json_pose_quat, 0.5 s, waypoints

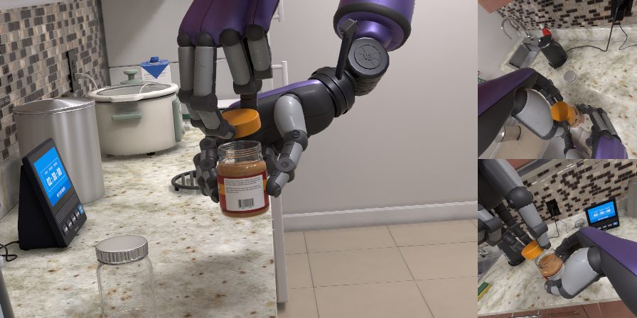R 722 -186 158, 23 80 -55, 96 -28 0, 69, tips 26 35 218, 41 129 220, 10 129 219, -18 75 98, -39 74 89. L 731 -161 274, -9 -19 -98, -49 -85 21, 64, tips 26 -35 218, 41 -124 219, 11 -126 219, -18 -75 98, -39 -73 89. Camera 677 1038 476, 4 -97 -22, -100 -2 -8
{"right": {"position": [0.722, -0.186, 0.158], "rotation": [0.284, -0.704, -0.530, -0.378], "gripper": 0.069, "thumb": [0.026, 0.035, 0.218], "index": [0.041, 0.129, 0.220], "middle": [0.010, 0.129, 0.219], "ring": [-0.018, 0.075, 0.098], "little": [-0.039, 0.074, 0.089]}, "left": {"position": [0.731, -0.161, 0.274], "rotation": [0.102, 0.960, -0.258, -0.021], "gripper": 0.064, "thumb": [0.026, -0.035, 0.218], "index": [0.041, -0.124, 0.219], "middle": [0.011, -0.126, 0.219], "ring": [-0.018, -0.075, 0.098], "little": [-0.039, -0.073, 0.089]}}

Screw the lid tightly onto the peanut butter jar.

{"right": {"position": [0.721, -0.180, 0.163], "rotation": [0.289, -0.699, -0.532, -0.381], "gripper": 0.054, "thumb": [0.030, 0.063, 0.213], "index": [0.040, 0.116, 0.217], "middle": [0.011, 0.116, 0.216], "little": [-0.038, 0.074, 0.089]}, "left": {"position": [0.730, -0.161, 0.275], "rotation": [0.098, 0.960, -0.259, -0.026], "gripper": 0.049, "thumb": [0.029, -0.062, 0.213], "index": [0.040, -0.111, 0.216], "middle": [0.011, -0.113, 0.215], "ring": [-0.018, -0.075, 0.097], "little": [-0.037, -0.072, 0.090]}}
